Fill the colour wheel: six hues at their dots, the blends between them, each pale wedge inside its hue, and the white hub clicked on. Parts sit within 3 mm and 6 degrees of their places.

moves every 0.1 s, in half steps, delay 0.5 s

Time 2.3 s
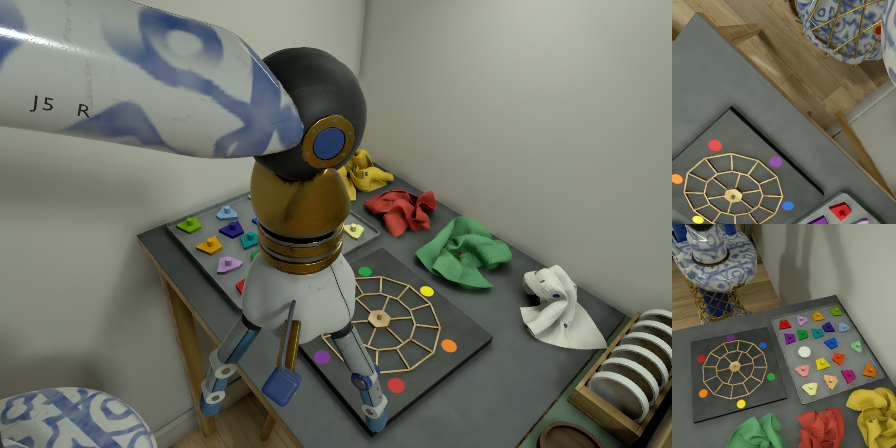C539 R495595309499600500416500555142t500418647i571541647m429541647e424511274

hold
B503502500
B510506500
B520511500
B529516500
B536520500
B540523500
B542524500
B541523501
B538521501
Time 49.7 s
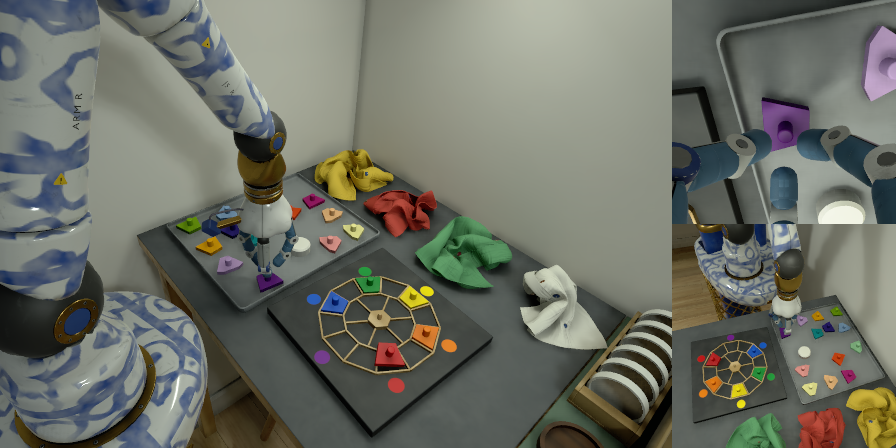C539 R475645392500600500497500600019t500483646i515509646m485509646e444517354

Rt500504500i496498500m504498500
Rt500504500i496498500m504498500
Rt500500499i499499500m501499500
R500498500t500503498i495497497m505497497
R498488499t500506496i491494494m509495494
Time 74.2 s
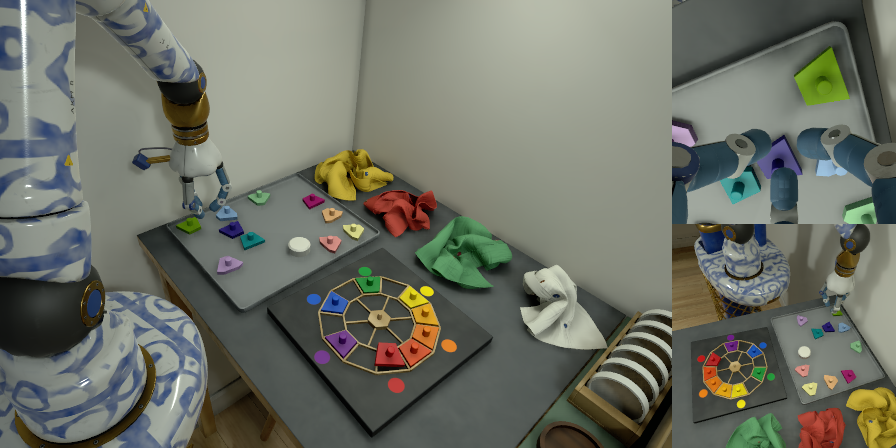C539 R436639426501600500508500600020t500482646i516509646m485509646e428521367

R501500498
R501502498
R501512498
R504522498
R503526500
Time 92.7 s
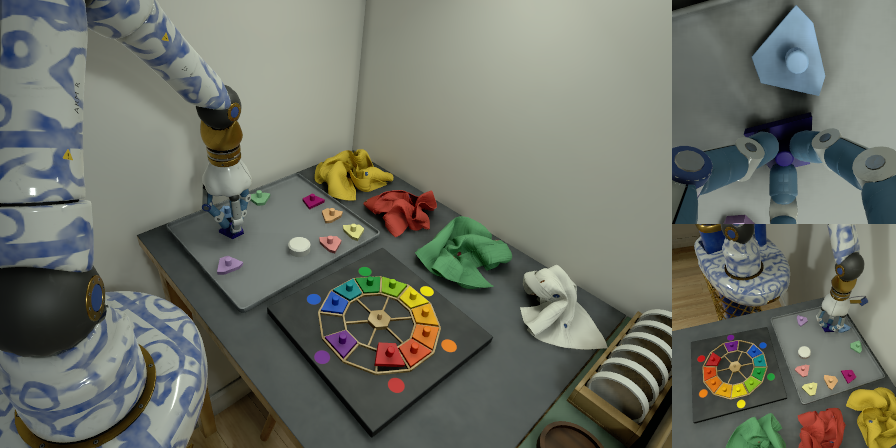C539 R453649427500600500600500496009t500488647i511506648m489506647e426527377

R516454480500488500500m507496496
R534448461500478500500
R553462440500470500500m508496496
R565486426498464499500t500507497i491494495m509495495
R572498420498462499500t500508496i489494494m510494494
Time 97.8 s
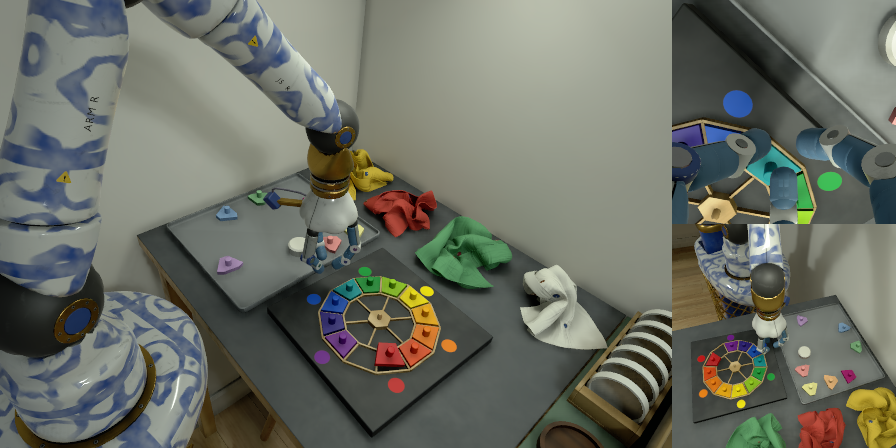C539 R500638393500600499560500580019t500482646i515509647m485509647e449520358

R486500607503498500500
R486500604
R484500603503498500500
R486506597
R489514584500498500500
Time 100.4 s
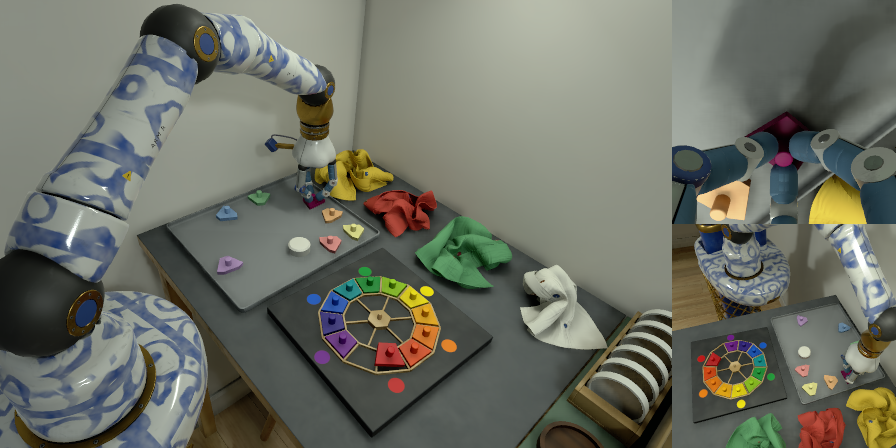C539 R493650456500600500557500582009t500488647i511506648m489506648e451551395

R507452475500510500500
R513444449500520500500
R520462418500530500500
R525486399500534500500
R527496393499534502500t500507497i492495496m508496496
R527498390499534502500i491494495m510495495
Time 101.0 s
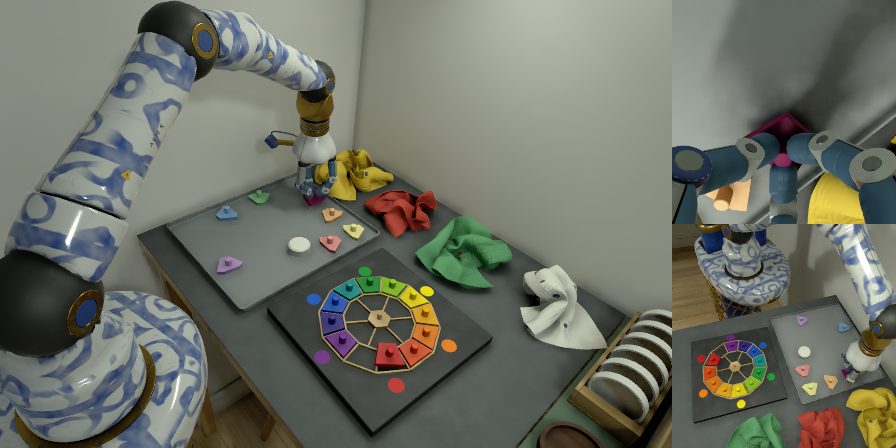C539 R493645455500600500558500581007t500488646i510505646m490506646e450547392

R527500390497534500500t500508496i489493494m511495494
R527500390497534500500
R527500393499534502500m510494494
R528500392500534500500
R528500389498534499500
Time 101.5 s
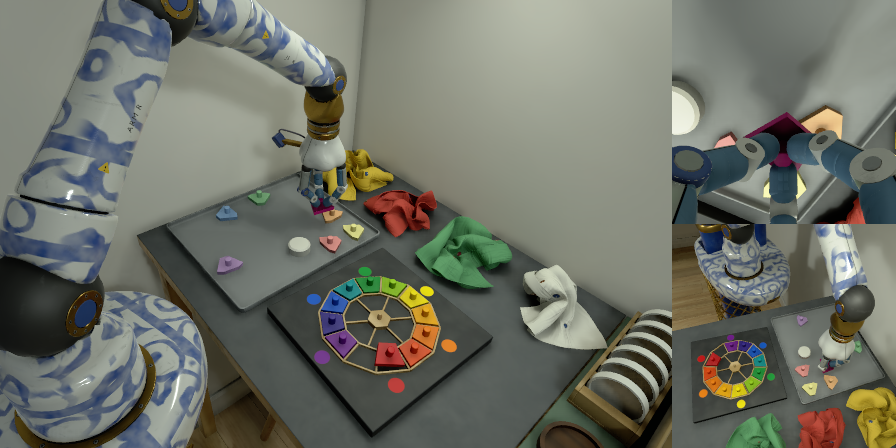C539 R499638430500600501579499561007t500488646i510505647m490506646e449532378

R527500390497534500500
R528500392499534502500
R528500392499534502500
R527500390497534500500
R528500392498534499500
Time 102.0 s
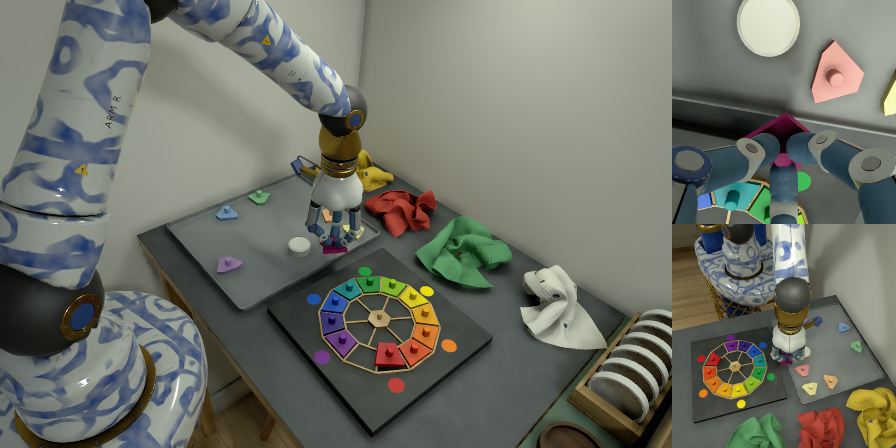C539 R506639400500600501595499532007t500488646i509505647m490506646e450524366

R526502398498532499500e515498479
R521504407499528502500e517502485
R516508436499516502500
R510512462498506499500
R504510485498502499500
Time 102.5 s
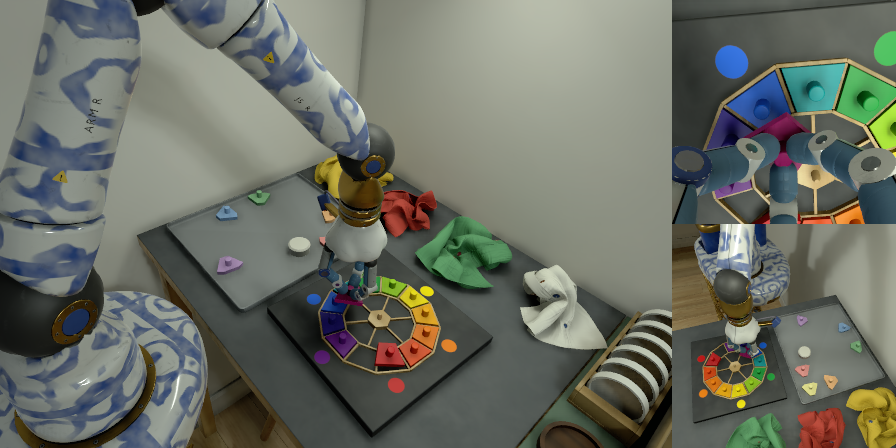C539 R513639370500600500600500500007t500488646i509505647m490506646e454520356

hold
hold
hold
R500506500
R500514500500498500500
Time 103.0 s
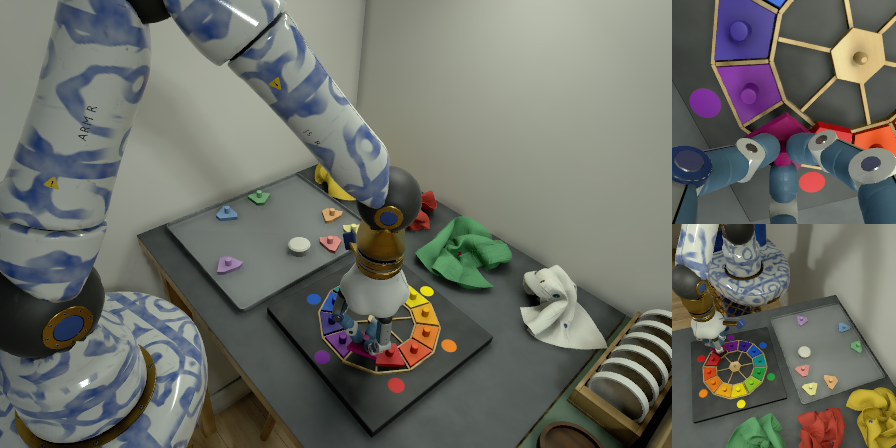C539 R517641351500600500599500483007t500488646i509505647m490506646e458521353

R499518502
R499518502
R500516500
R500514500
R500508500
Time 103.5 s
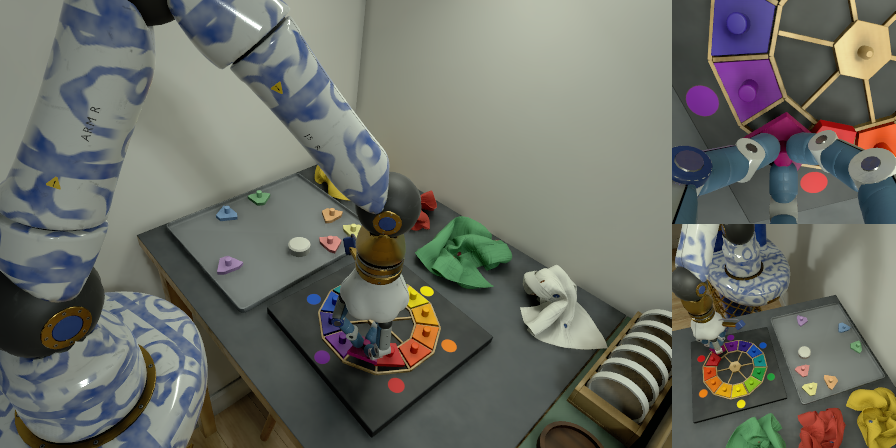C539 R517642351500600500599500484007t500488646i509505647m490506646e459522354

R500506500
hold
hold
R500500500t500506497i492495496m508496496
Rt500502499i497498499m503499499
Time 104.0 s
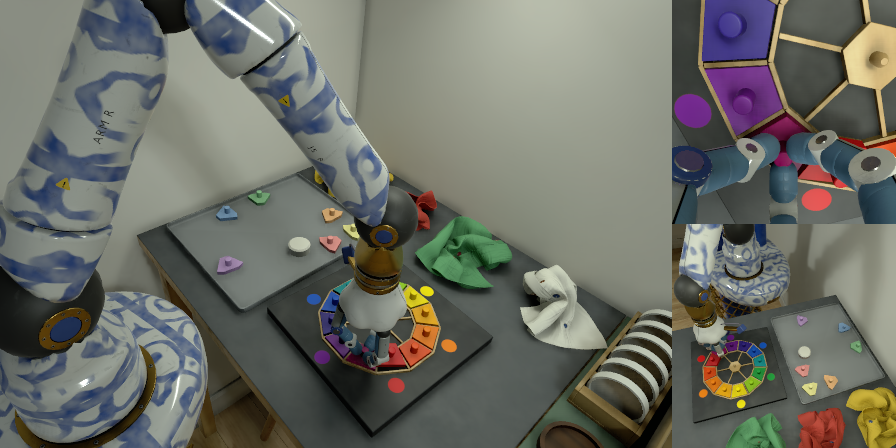C539 R517646352500600500599500484007t500488646i509505647m490506646e462523355

Rt500499500i501500500m499500500
Rt500499500i501501500m499501500
Rt500498500i502501500m498501500
Rt500498500
hold
R500496500t500498500i503502500m498501500
R500486500t500498500i504502500m498502500
R498474506500498500500t500498500m498502500
R493462531
R488456560500496500500t500499500
R482472586500494500500m499500500
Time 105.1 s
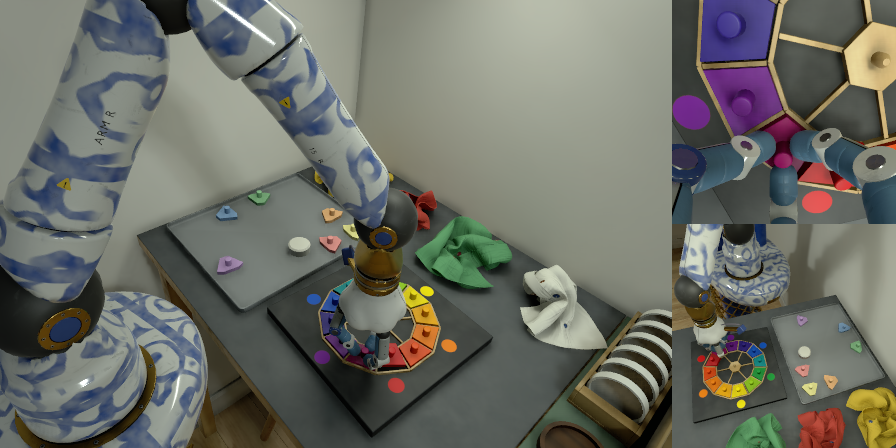C539 R517647352500600500599500484013t500485646i512506647m487507646e462523355

R480490602500494500500
R479498609500494500500
R476500609500494500500
R475500608502496501500
R476500609502494501500
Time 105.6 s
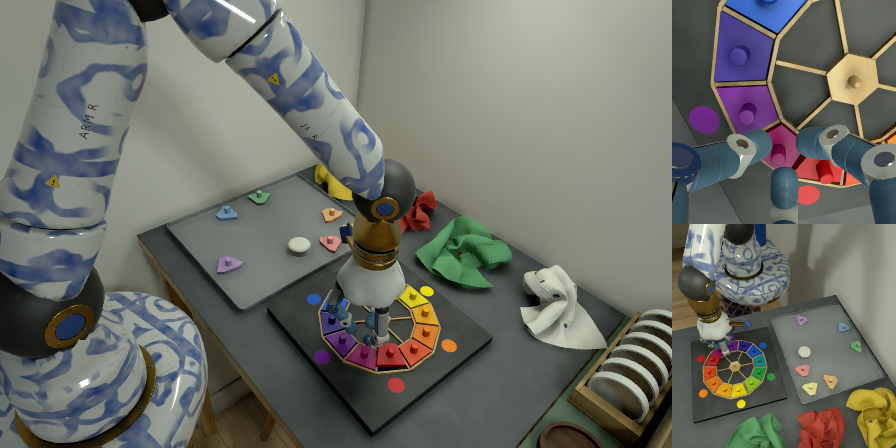C539 R515638361500600500599500487019t500482646i516508647m485509646e454520356

R477500608
R477500608502494501500
R478506600503494500500
R483514589501496498500
R488522560
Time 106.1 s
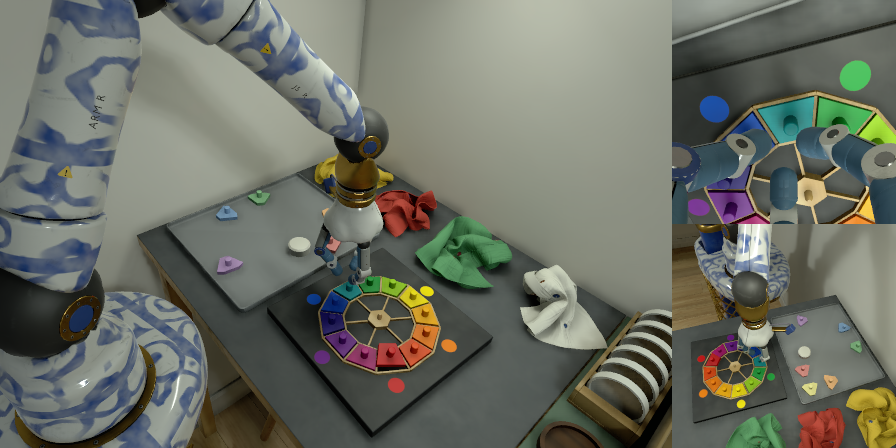C539 R509637391500600499600500492019t500482646i516508647m484509646e450525368

R496524527503498500500e498520524
R499516507e498508512
Re502502501
R501500498500500500500
hold
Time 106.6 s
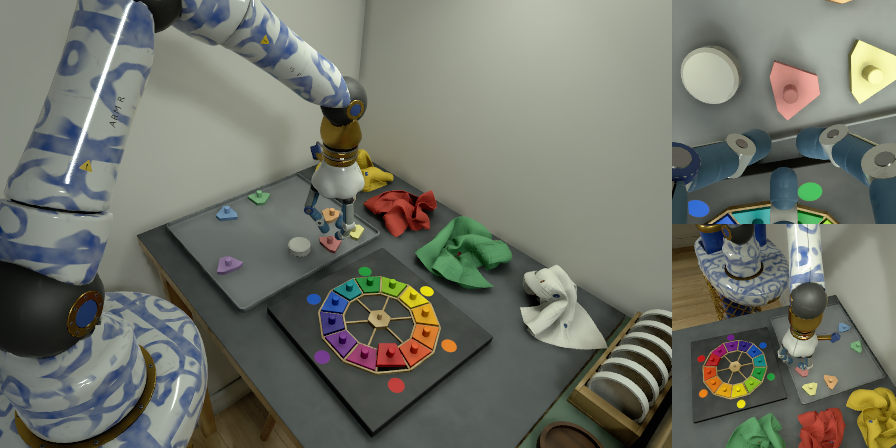C539 R504640418500600499600500496020t500482646i516508647m484509646e448533380

R498500499
R498510499
R497520497
R497526497
R498526499t500502500i496499499m502499500
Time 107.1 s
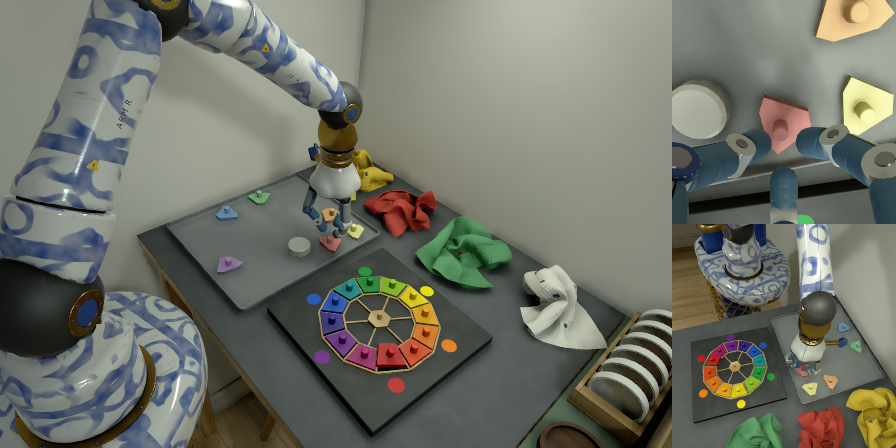C539 R504643420500600500600500497020t500482646i516508647m484509646e448534381

R497518500t500504500i494498499m504498500
R499512502t500504500
Rt500504500i496498500m504498500
Rt500504500i496497500m504498500
Rt500502500m504498500
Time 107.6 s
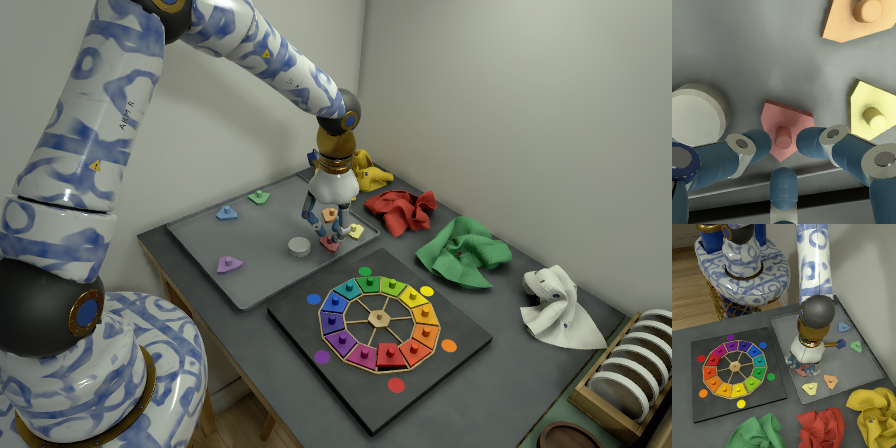C539 R503647419500600500600500497019t500482646i516508647m484509646e449536383

Ri498498499m502499499
R501498498t500505497i494496496m506496496
R501486498t500508495i490494493m510494493
R501470496500496500500t500509495i489494493m511494493
R508454478500484500500i490494494m510494494
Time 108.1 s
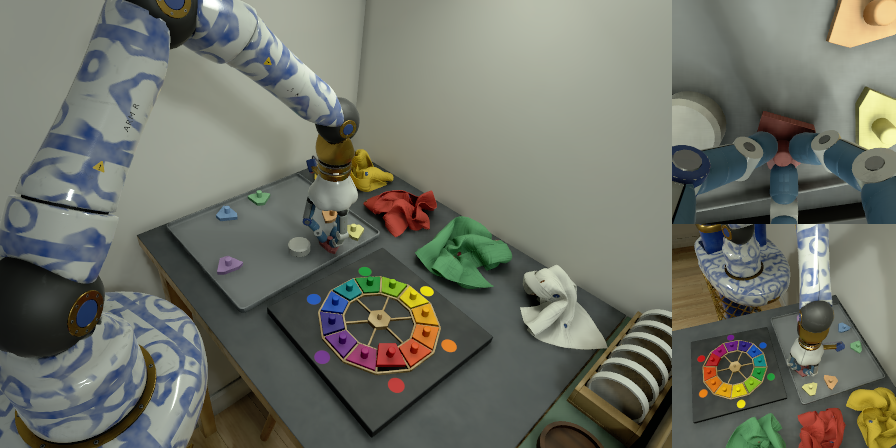C539 R503649419500600500600500497009t500487647i510506647m489507647e449537383

R518446455500472500500
R527462432500462500500
R533486414498456499500
R538496405497454500500
R538498405499454502500
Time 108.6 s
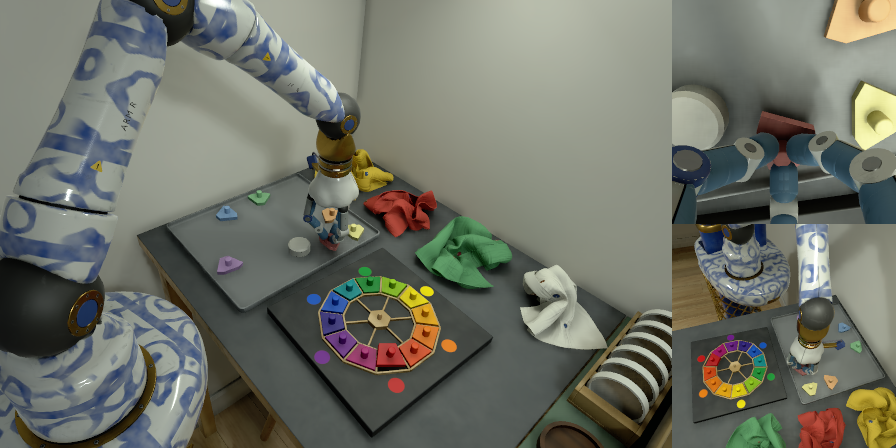C539 R503645418500600500600500500007t500488646i509505646m490506646e448533380

R537500406500454500500
R538500405498452499500
R538500405498452499500
R538500405497454500500
R536502411497458500500
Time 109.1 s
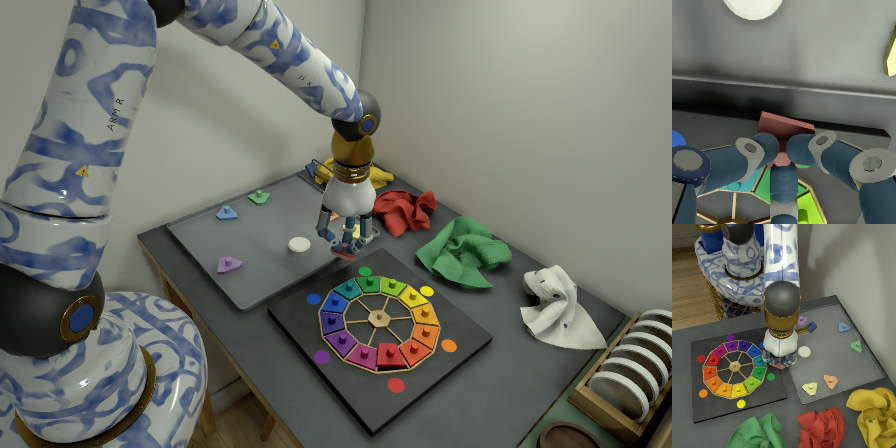C539 R512638397500600500593500538007t500488646i509505646m490506646e454525366

R531504420498462499500
R522508441498476499500
R512512466
R506510487500498500500
hold
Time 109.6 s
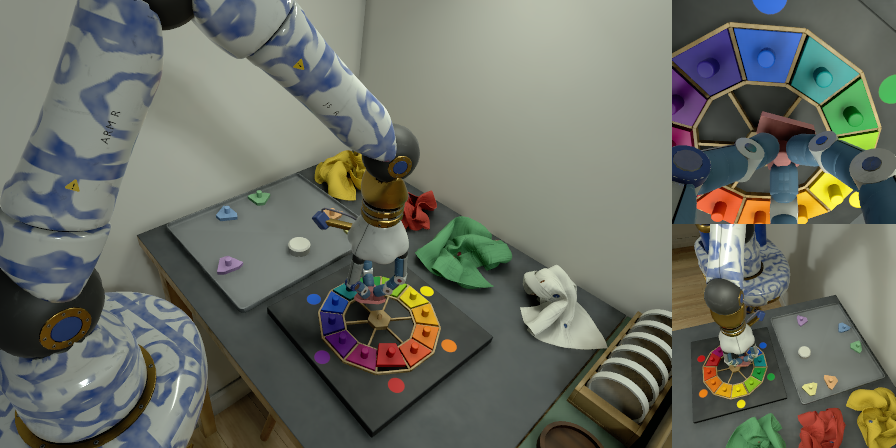C539 R522638371500600500568500574007t500488646i509505646m490506646e462523353

hold
hold
R502506501
R502514501498502499500
R499520502
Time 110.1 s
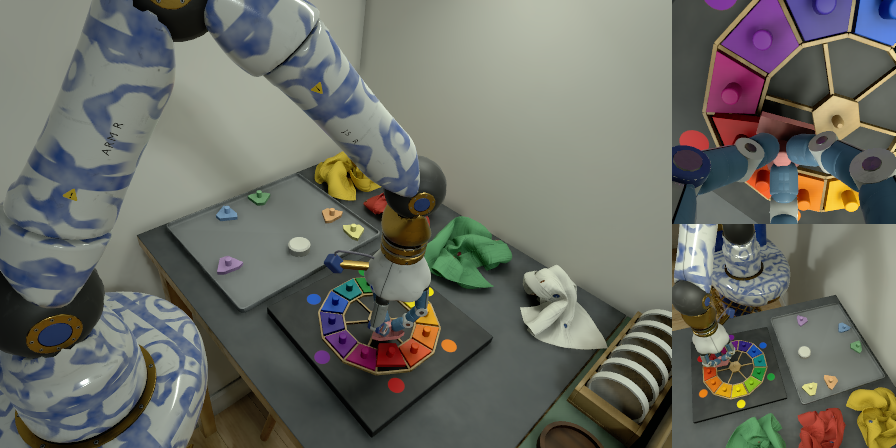C539 R526641360500600501556499583007t500488646i509505646m490506646e465523350

R499520502500502500500
R500518500m509494495
R501516498
R501518498t500505498i489492493m508492495
R503518497t500505498i489492493m509493494
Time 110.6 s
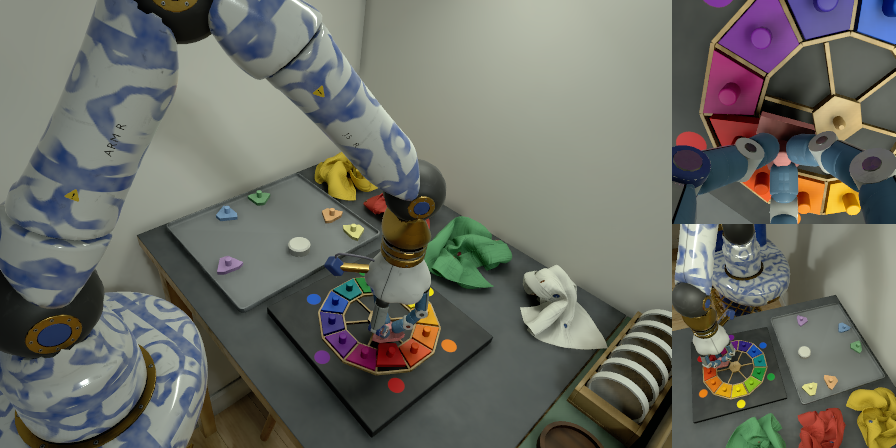C539 R526643360501600500556500583007t500488646i509505646m490506646e466524351

hold
hold
hold
hold
hold
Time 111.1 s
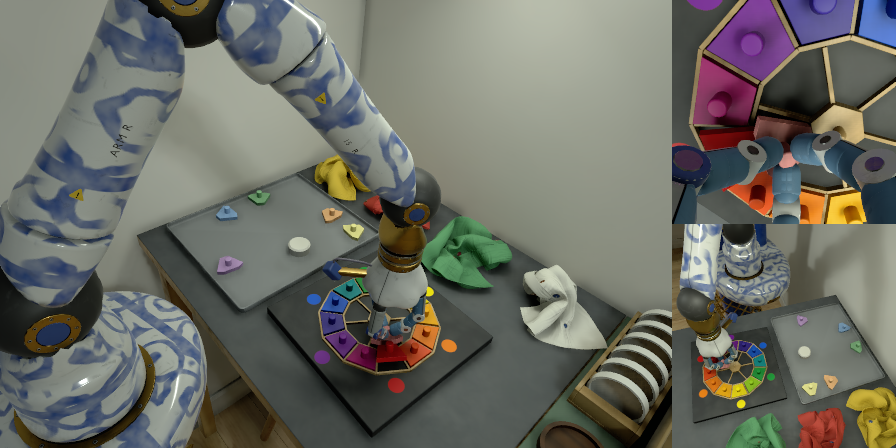C539 R525645361501600500557500582006t500491644i510508647m491507646e467525352

hold
hold
hold
hold
hold
hold
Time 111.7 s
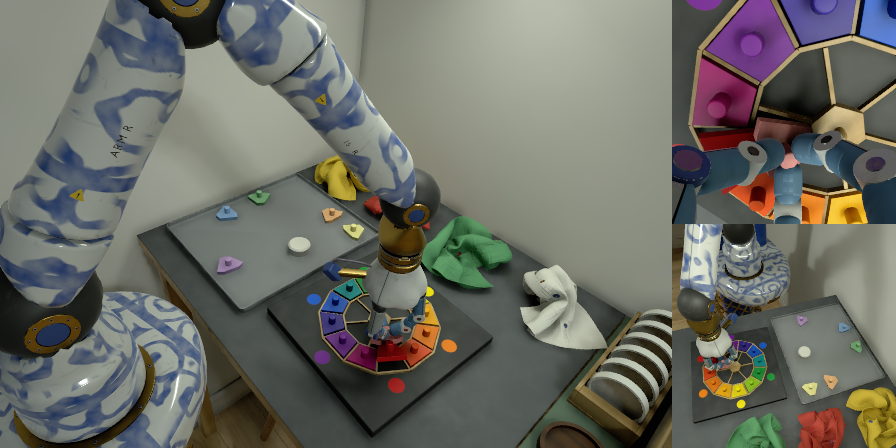C539 R525645360501600500557500582006t500492643i511508647m491508645e467525352

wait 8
R500508497
R500500497
R501494496
R500490497
Rt500506498i490493494
hold
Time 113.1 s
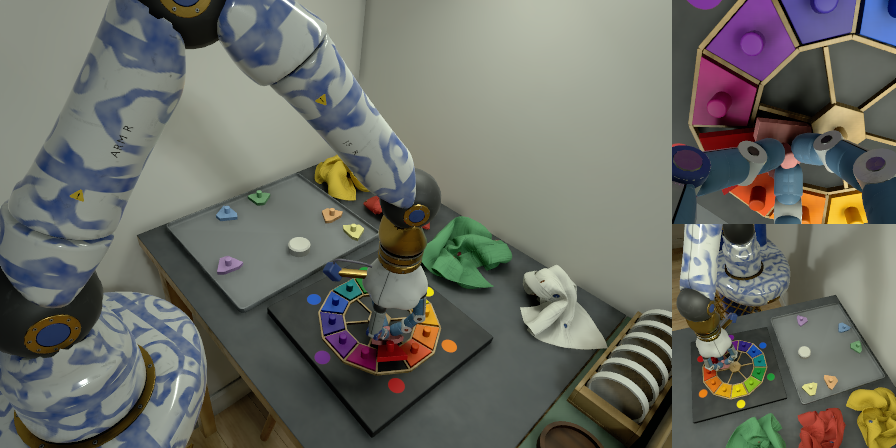C539 R526645360501600500557500582006t500492643i511508647m491508645e467525352

Rt500508496m509494495
hold
R500500500502500501500
R501502498503502505500
R503502497505504509500i491494495
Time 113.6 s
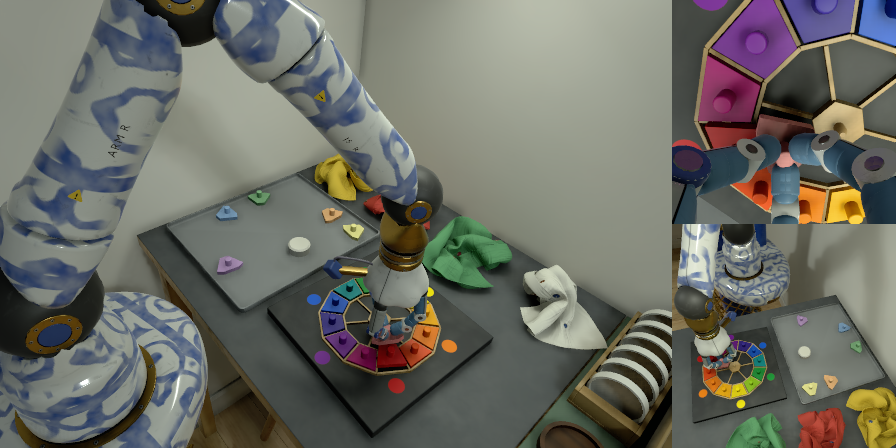C539 R526644360500600500557500582007t500489645i510506646m490507645e467524351

R503504497507504511500
R501508498505504509500
R501510498503502505500
R501514498503500503500
R501516498
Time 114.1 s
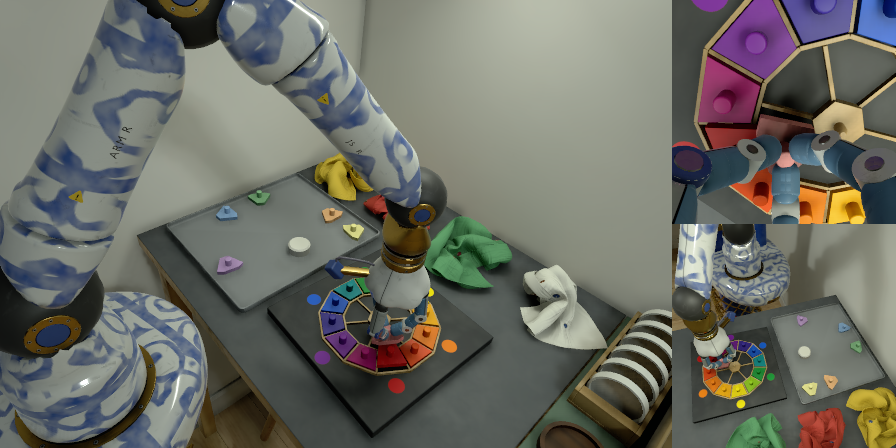C539 R526644360497600502558500581007t500489645i510507646m490507646e468525350

R500516497t500505499i488492493
R500518497
hold
R501518498
hold
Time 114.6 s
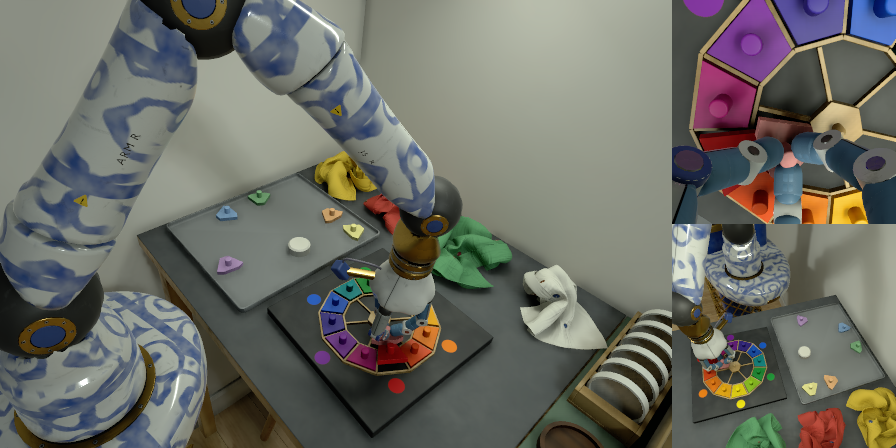C539 R526645360492600506559500580007t500491644i511508647m492508645e471526350

hold
R501512498
R501504498
R501498498
R500494497
hold
R500498500
Rt500507496i490493494m509494495
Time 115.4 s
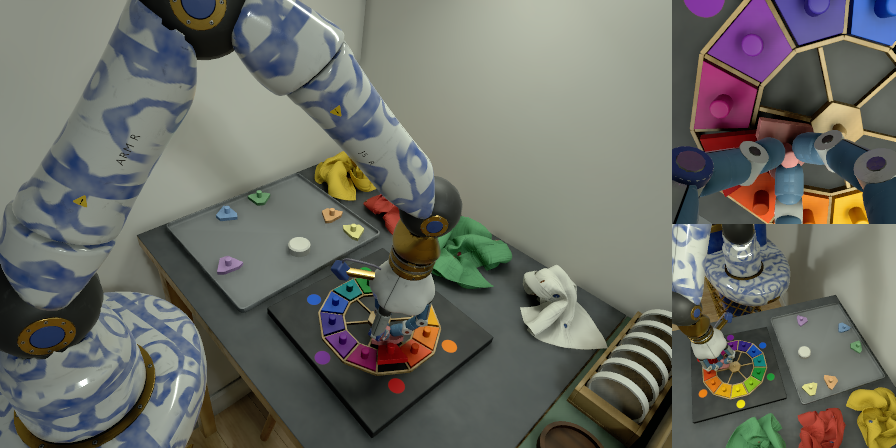C539 R526645360492600506559500580007t500492644i511508647m492509645e471526349

hold
hold
R500504500
R500510500
R498514499
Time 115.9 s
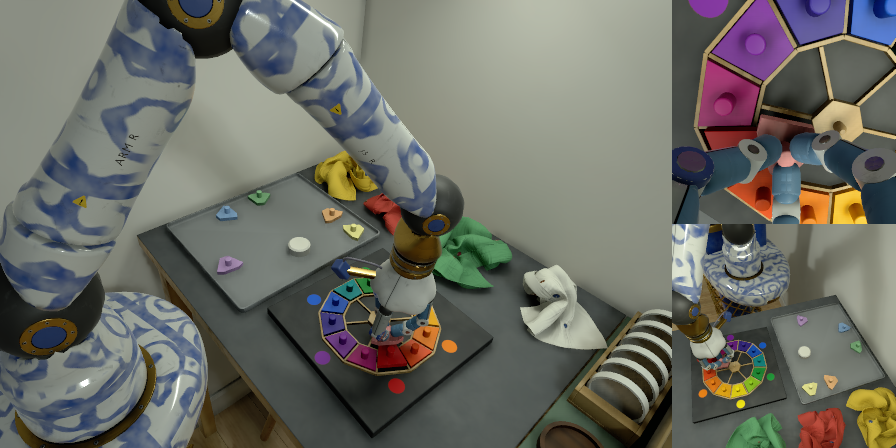C539 R526644360492600506559500580007t500490646i510507647m491507646e471526349

R498516499
R500512500
R500508500
Ri491494495
hold
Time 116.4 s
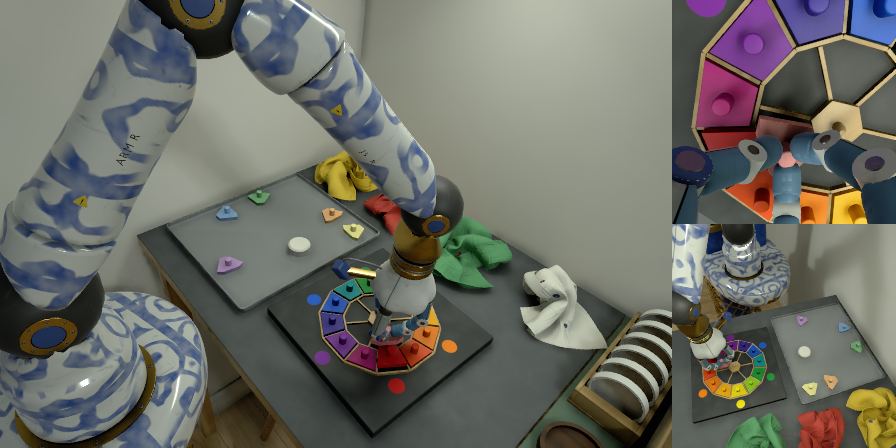C539 R526645360492600506559500580007t500490645i511507647m491508646e471527349

hold
Rt500504498i496497498m505497498
R499500502t500499500i499500500m501500500
Ri501500500m499500500
Rt500499500i501501500m499501500
Rt500499500i502501500m499501500
Rm499501500
hold
R500498500t500498500i501501500m498501500
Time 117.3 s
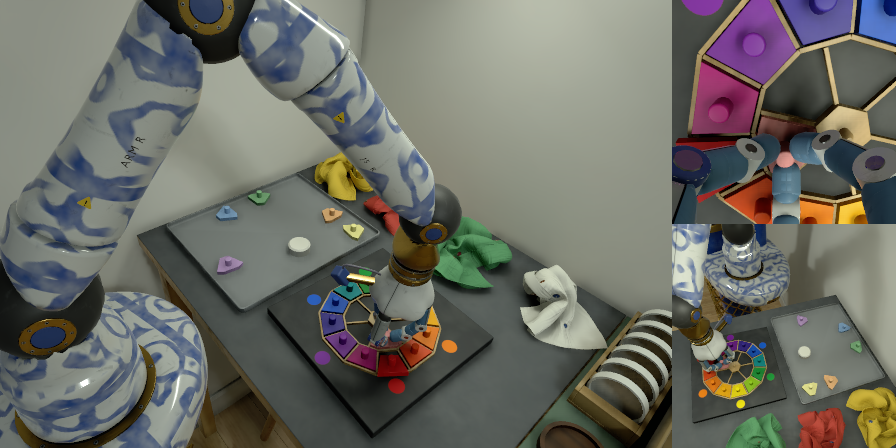C539 R526647359492600506560500580010t500487646i511507647m490508646e472527350

R500488500i502501500m497502500
R499476504m498501500
R494462523t500498500m498500500
R487456548498500499500i501500500
R478468575t500498501i501500500m498500501e466492529
R476486594498500499500
R472498601497500497500
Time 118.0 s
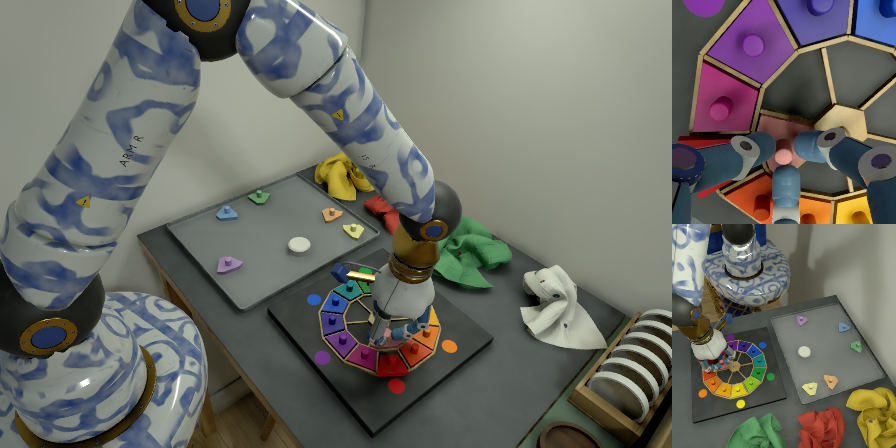C539 R526644360492600506559500580016t500485646i514509647m487509646e471526349

R471500603
R471500603500500497500
R472500601500500497500
R472500601500500497500
R472500601500500497500
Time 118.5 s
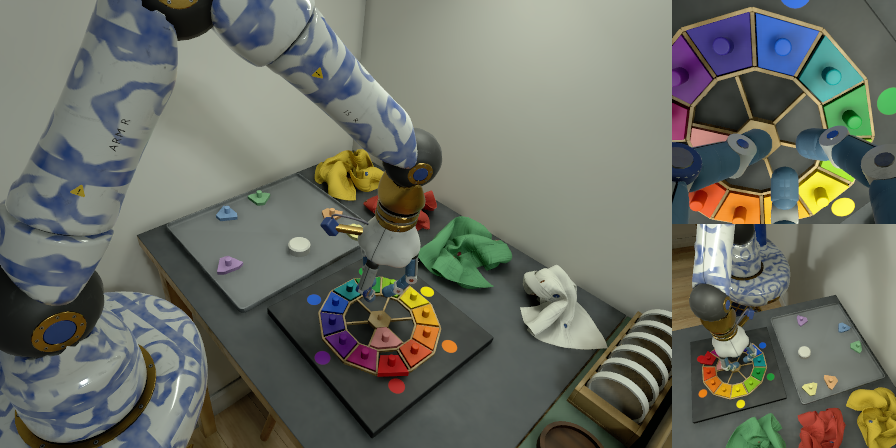C539 R521638378494600504559500580019t500482647i515509647m485509647e464524355

R472500601500500497500
R472498601500498497500
R471498600500498497500
R472500598498500496500
R476508591
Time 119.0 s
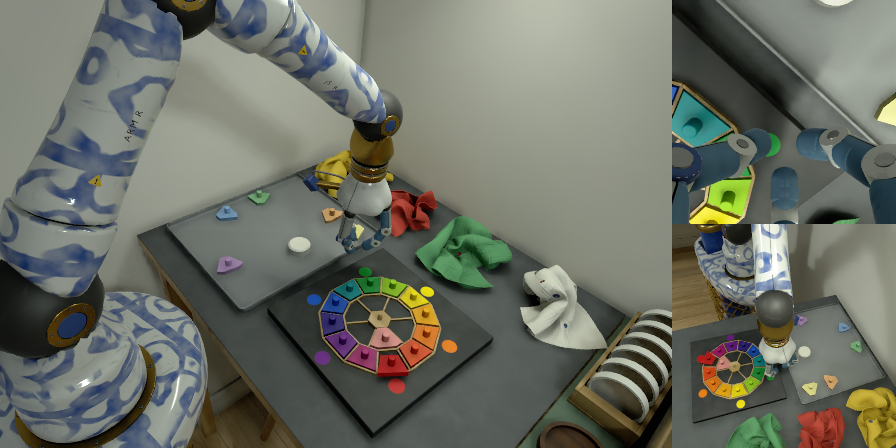C539 R513638409496600502560501580019t500482647i515509647m485509647e459529369

R477514579
R487520551501500498500
R495522522
R498514506
hold
